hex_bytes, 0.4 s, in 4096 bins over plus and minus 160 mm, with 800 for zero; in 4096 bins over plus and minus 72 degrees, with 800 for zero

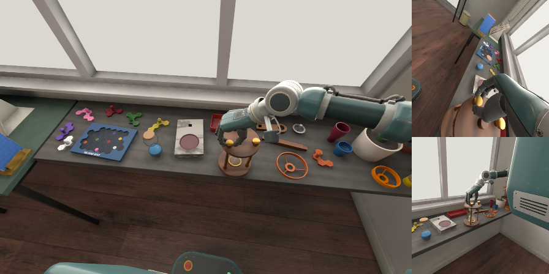R 77 467 330, 0 100 1, -97 0 25, 19, tips 16 29 124, 24 63 126, 7 63 126, -9 41 57, -21 41 52. Base. Camera 667, 0 80 60, 100 0 0

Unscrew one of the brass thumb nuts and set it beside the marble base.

81180A7FF80C7F6369F4F7F77F37FE8008008008008008007F881F7F27F88167EC800800800
